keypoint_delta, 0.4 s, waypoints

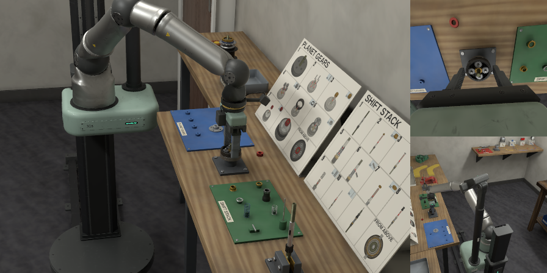R 98 810 1536, 0 100 0, 23 0 -97, 66. Base. Camera 865, 1 45 89, 100 -3 0

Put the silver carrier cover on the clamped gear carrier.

R496461526504499501496499499 B500500500
